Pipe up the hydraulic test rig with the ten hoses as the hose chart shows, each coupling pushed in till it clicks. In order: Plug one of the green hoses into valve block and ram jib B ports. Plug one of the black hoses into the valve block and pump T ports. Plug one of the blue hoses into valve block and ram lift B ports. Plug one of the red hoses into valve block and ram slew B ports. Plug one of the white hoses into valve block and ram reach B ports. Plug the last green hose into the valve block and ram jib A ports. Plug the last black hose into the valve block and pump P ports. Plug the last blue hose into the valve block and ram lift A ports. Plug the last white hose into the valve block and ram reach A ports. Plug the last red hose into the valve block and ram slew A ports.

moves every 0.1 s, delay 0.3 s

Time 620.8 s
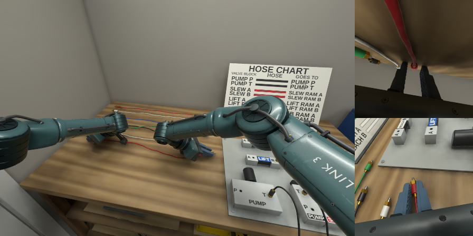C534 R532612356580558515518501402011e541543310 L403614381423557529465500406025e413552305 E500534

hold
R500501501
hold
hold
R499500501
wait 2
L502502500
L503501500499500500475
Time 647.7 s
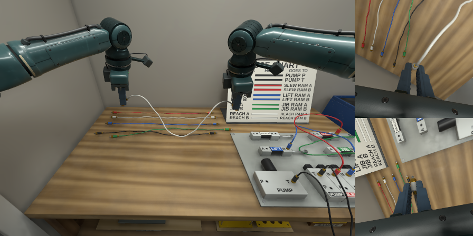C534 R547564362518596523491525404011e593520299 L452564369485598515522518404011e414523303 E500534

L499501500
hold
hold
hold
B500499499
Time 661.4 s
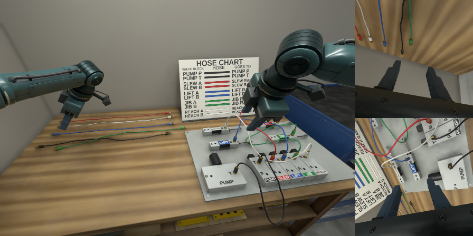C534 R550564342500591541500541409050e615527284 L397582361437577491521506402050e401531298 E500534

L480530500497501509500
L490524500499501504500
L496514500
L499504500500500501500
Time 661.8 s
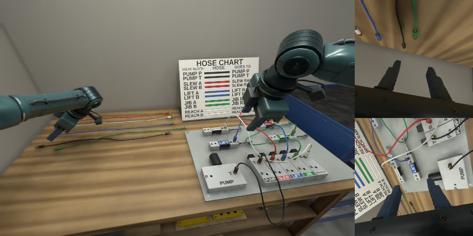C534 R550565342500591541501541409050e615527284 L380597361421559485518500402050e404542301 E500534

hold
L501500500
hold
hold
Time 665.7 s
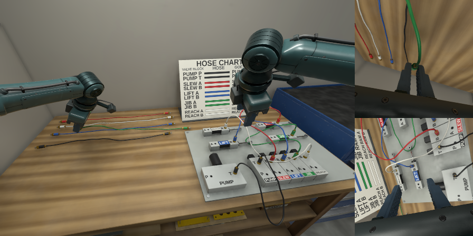C534 R549564348522591536512534407050e602522294 L408588364452587514504518402012e394532293 E500534

R499500506498499492500 L532484500508506485500e491497491
R499499506498499492500 L532484499508506485500e492498492
R499499506499499492500 L531484499507506485500e492500492
R499500505499500493500 L525488499506505487500e494500494
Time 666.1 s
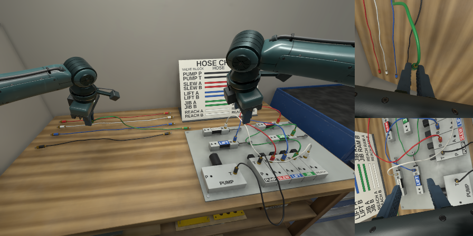C534 R549564351533588533518529406050e596520298 L423580364476593529501530405012e389531288 E500534

R499500504499500496500 L518492500505503490500
L510495500
R500500501500500499500
R500500500
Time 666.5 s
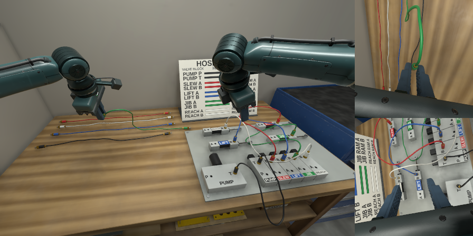C534 R549564353542585532521525406050e592519300 L434574364495592539501539408012e387531286 E500534

hold
hold
hold
R501500500
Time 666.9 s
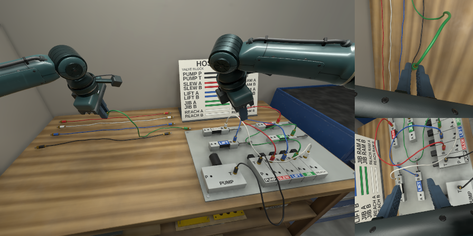C534 R548564354543584532521525405050e591519300 L436573364500591541501541409012e386531285 E500534

hold
R501500500
hold
hold
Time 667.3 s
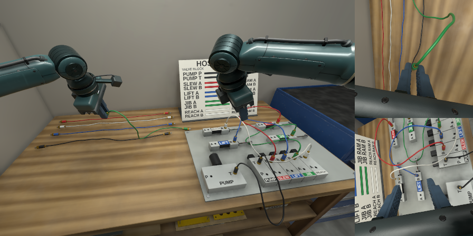C534 R549564354543584532521525405050e591519300 L436573364499591541501541409012e386531285 E500534

hold
B500499503
B500497512
B499493524
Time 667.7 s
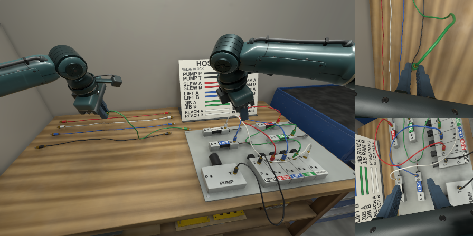C534 R549564354543584532521525405050e591519300 L436573364499591541501541409012e386531286 E500534

B498490536
B498487548
L500500500 B498485557
B498483565
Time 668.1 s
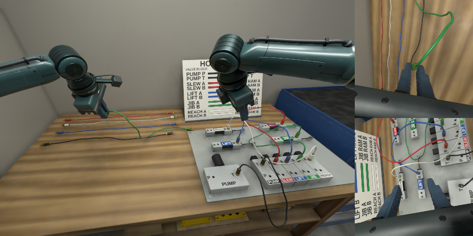C534 R549564354543584532521525405050e591519300 L436573364499591541501541409012e387531285 E500534

B498481571
B498480574
B498480575
B498480574
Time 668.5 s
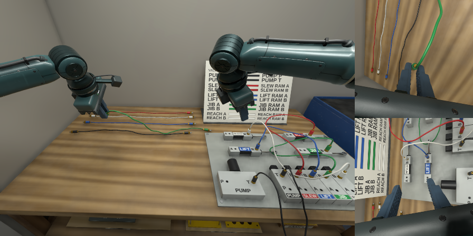C534 R549564354543584532521525405050e591519300 L436573364499591541501541409012e386531285 E500534

B498481572
B498483566
B498485558
B499487550
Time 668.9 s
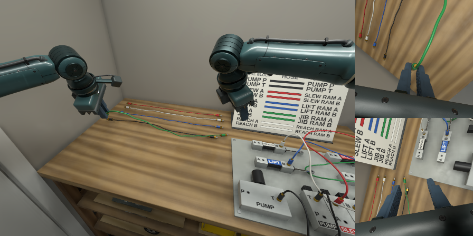C534 R549564354543584532521524405050e590519303 L436573364499591541501541409012e386531282 E500534

B499490539
B499493527
B499496514
hold
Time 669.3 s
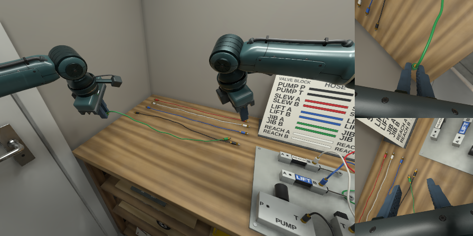C534 R549564354543584532521525405050e590519301 L436573364499591541501541409012e386531284 E500534

hold
hold
hold
hold
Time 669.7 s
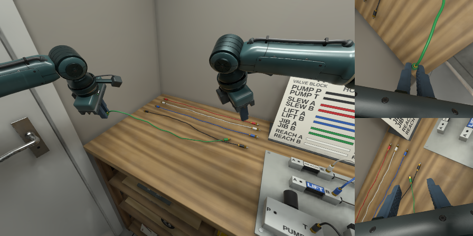C534 R549564354543584532521525405050e591519300 L436573364499591541501541409012e386531286 E500534

hold
hold
hold
hold
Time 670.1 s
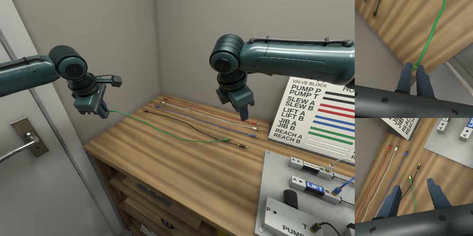C534 R549564354543584532521525405050e591519300 L436573364499591541501541409012e386531286 E500534

hold
R500501501500500499500
R501506506499499496500e493496502
R503513512498498492500e485494505
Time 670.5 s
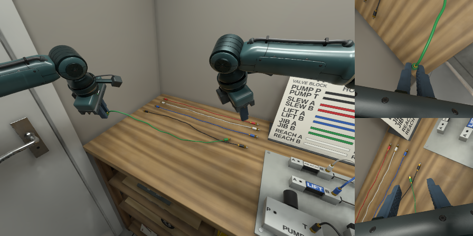C534 R549564354543584532521525405050e591519300 L436573364499591541501541409012e386531286 E500534

R504520518498497489500e480500509
R505525521497496486500
R506529523497496485500
R506530524498496485500
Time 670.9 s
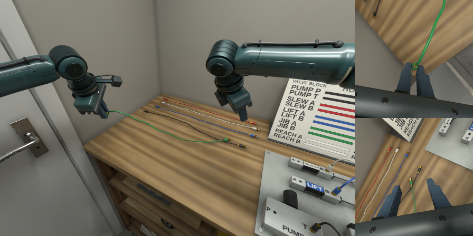C534 R549567356548582531524522405050e587517301 L436573364499591541501541409012e386531286 E500534

R505533523498496485500
R505536521497496485500
R504539519498497487500
R503540515498497490500
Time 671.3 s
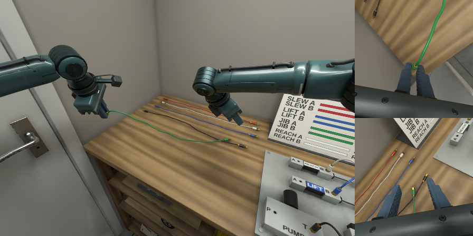C534 R552580368565570531534510406050e574526308 L436573364499591541501541409012e386531286 E500534

R502535509499498494500
R501526504
R500513501
R500504500
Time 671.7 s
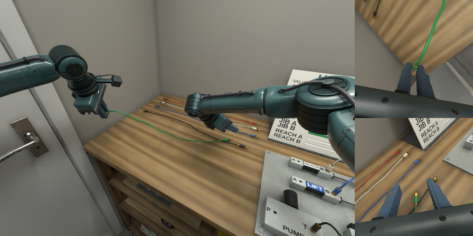C534 R554595375574559531538501407050e565535311 L436573364499591541501541409012e387531286 E500534

hold
R500500500500500499500
hold
hold
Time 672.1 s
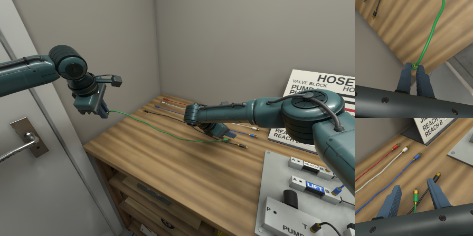C534 R554602376575558532539500408050e563540312 L436573364499591541501541409012e386531286 E500534

R498509502500500501475
R497518503
R497522502
R499521501
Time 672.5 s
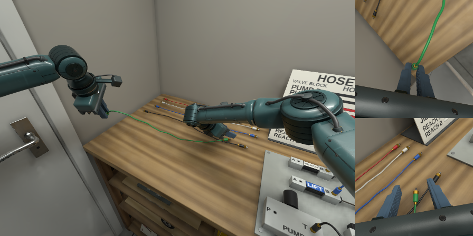C534 R554602376576557532539500408050e562542312 L436573364499591541501541409012e386531286 E500534

R499518500
R499513500
R500507500
hold
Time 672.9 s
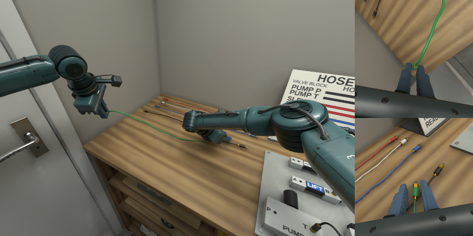C534 R553612377575558531538500408025e559548312 L436573364499591541501541409012e386531286 E500534

hold
hold
R500504500
R500502500499499501474
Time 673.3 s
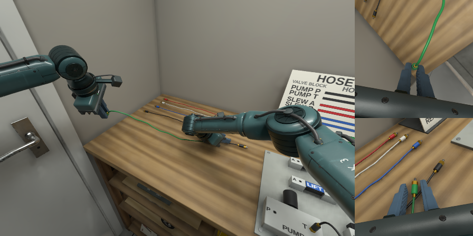C534 R553613377576557532538500408025e558549312 L436573364499591541501541409012e387531286 E500534

R500501500
hold
hold
hold
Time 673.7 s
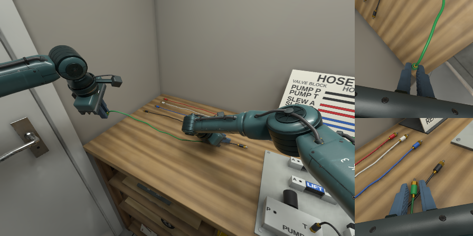C534 R553612377576557532539499408013e559548312 L436573364499591541501541409012e386531286 E500534

hold
R499500500500500501500 L502500500
R496490499500500502500 L509499496500499498500
R494478498499500503500 L517497491499497496500
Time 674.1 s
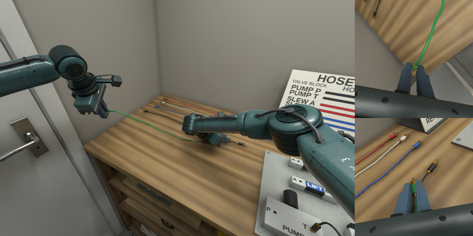C534 R553612377576557532539500408010e559548312 L436573364499591541501541409012e386531286 E500534

R493466496497500507500 L526495486499495495500
R492460493496500511500e518467498 L532494484499495494500
R494460491495500513500 L535494483499495493500
R496463490494500515500 L535495483498494493500
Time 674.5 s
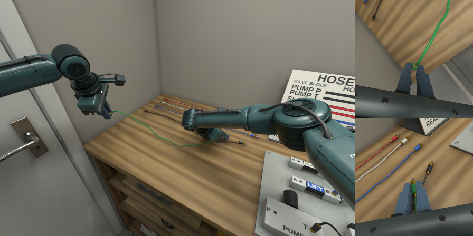C534 R550604376572562531540500408010e562542312 L443572360502591540507540409012e388531287 E500534

R498467491493500516500 L535495483498494493500
R499470491493500515500 L534494484499495493500e511494508
R499472490494500515500 L534494484499495493500e511494508
R499473490494500515500 L534494483499495493500e513494509
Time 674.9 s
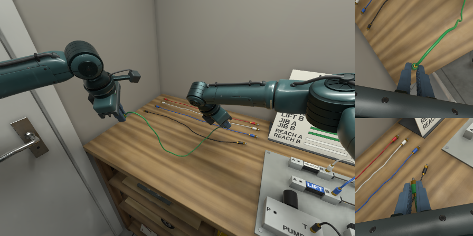C534 R548588372556579525540501408010e573530309 L459570353508592539519537409012e392529290 E500534

R499474491494500515500 L534494483499494493500e514494509
R500475491494500515500 L535494483498494493500
R500476491494499515500 L534494483498495493500
R500476491494499515500 L533495484499495493500
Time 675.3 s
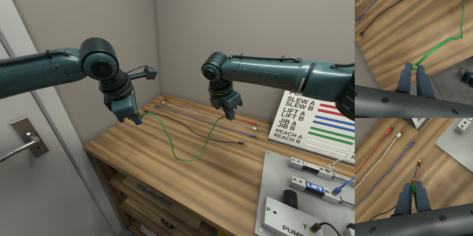C534 R548575367537591517540501408010e582525306 L473567346515591539531533411012e397527294 E500534

R500481492495500512500 L527496487499496494500
R500487495497500509500 L519497491499497496500
R500494498 L510498495
R500498499
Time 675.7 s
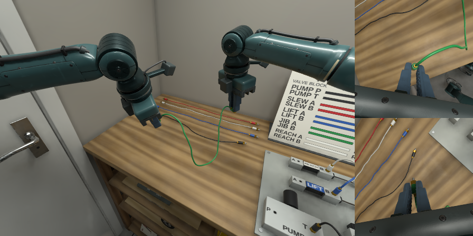C534 R548566364518598510541502409010e587523303 L486565339520590538540528413012e403525298 E500534

hold
hold
hold
hold
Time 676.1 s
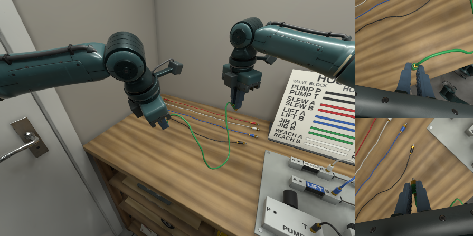C534 R548564363513599508541502409010e589523302 L490564337521590538542527413012e406525299 E500534

hold
R500501500
hold
hold
hold
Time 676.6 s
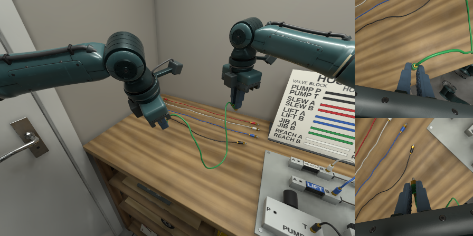C534 R548564363513599508541502409010e589523302 L490564337522590538542527413012e406525299 E500534

B500499498
B499495493
R500500500499500501500 B498490485
B496484478
B495479471
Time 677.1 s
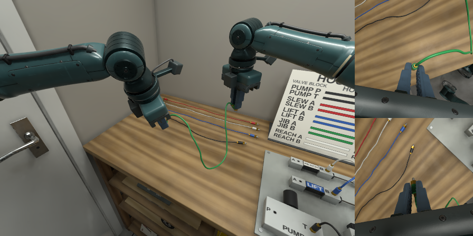C534 R548564363513599508541502409010e589523302 L490564338522590538542527413012e406525299 E500534

R501500500 L501500500 B494475465
B493472459
B491469455
B491466451
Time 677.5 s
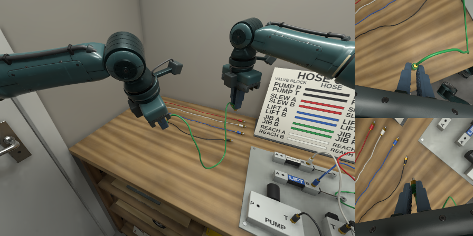C534 R548564363512599507541502409010e589523302 L490564337522590538542527413012e406525299 E500534

B491465449
B490465449
B490465449
B491465450
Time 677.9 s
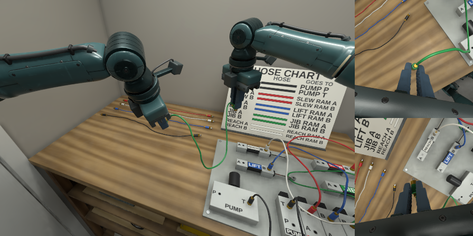C534 R548564363512599507541502409010e589523303 L490564338522590538542527413012e406525299 E500534

B492467453
B492470457
B493474462
B494478467
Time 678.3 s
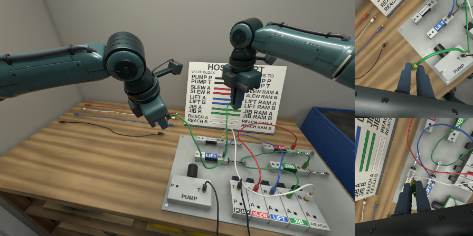C534 R548564363512599508541502409010e592523301 L490564338521590538542527413012e409525301 E500534

B495482474
R499500501500500499500 B497486481
B499492489
R499500500
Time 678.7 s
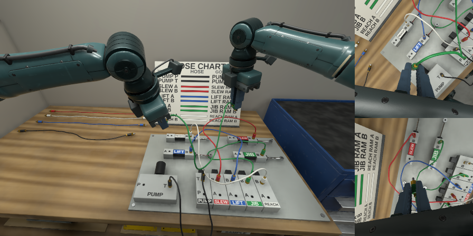C534 R548564363512599508541502409010e591523301 L490564338521590538542527413012e407525300 E500534

L498500500500500499500
L499500500
hold
hold
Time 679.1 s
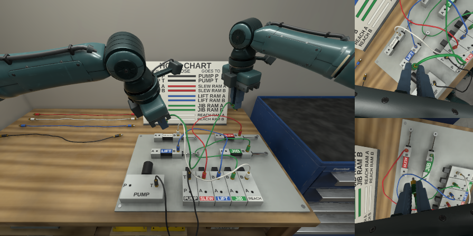C534 R548564363513599508541502409010e589523303 L490564338521590538542527413012e405525299 E500534

hold
hold
R500502498498499504500 L512502494500498498500
R500505496495498509500 L525505487499496495500
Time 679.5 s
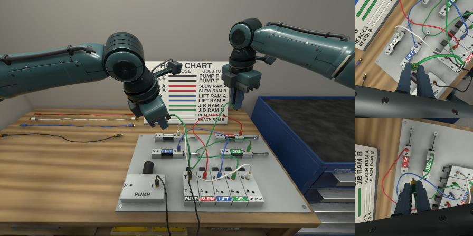C534 R548564363513599508541502409010e589523303 L490564338522590538542527413012e405525299 E500534

R501509495493498513500 L536508481499494493500
R500510493492498515500 L542509477499493491500
R499511492492498516500 L545511476499492490500
R500512493492497516500 L545513476498492490500e534504512
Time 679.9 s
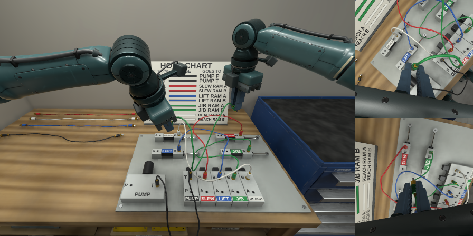C534 R548566362504600503542501409010e592526302 L497566334525589538547524415012e411526302 E500534

R500514493491497516500 L544515476498493491500e537503510
R500516493491497516500 L543517477498493491500
R500520492492497516500 L542521478499493491500
R500524492492498516500 L540525479499493491500
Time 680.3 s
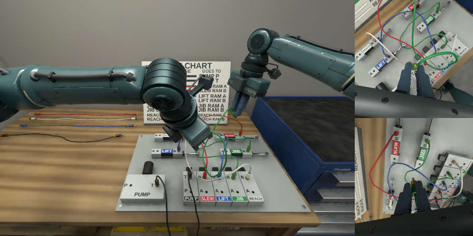C534 R547570359483598491545500411010e596531301 L514570325532586540558516420012e422527307 E500534

R500532493492498516500 L535531481499494492500
R500538494492498514500e502525498 L529535484499495493500
R500536496495498509500e500518499 L518532490499497496500
R500528498498499504500 L508526495500498498500
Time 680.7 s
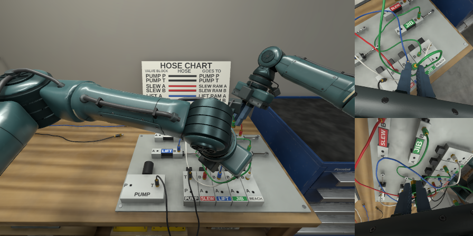C534 R547580355458588476550500413010e599544300 L535581314539582542569504427012e442535311 E500534

R500516499 L502515498
hold
hold
hold
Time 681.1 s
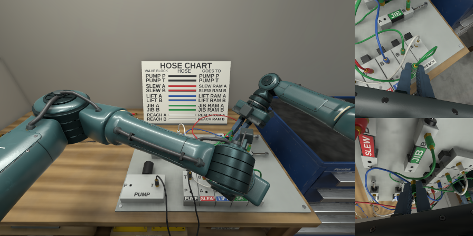C534 R547594354449580469551500414010e599550299 L542594310541580543572500431012e448542311 E500534

hold
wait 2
R500499500 L499499500
hold
hold
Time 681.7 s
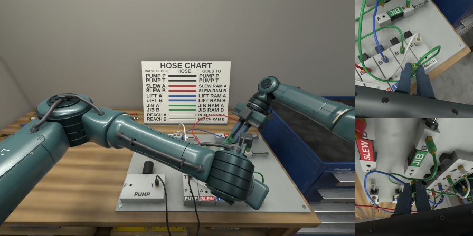C534 R547594354449580469551500414010e599550299 L542594310541580543572500431012e448542311 E500534

hold
R497506499 L502506502
R495511498 L503512504
R495512497 L503514503e502504500
R496510498 L502512502
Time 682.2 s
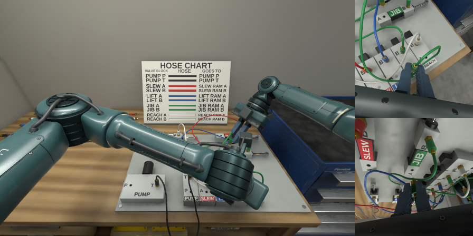C534 R547594354449580469551500414010e599550299 L542594310541580543572500431012e448542311 E500534

R498508499 L501508501
R499507500 L501506500
R500506500 L501506500
R500505500 L500506500
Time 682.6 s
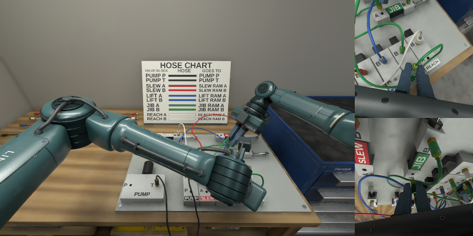C534 R545598353449580469551500414010e599552299 L543599312541580543572500431012e449544311 E500534

R500504500
L499503500499500500500
hold
hold
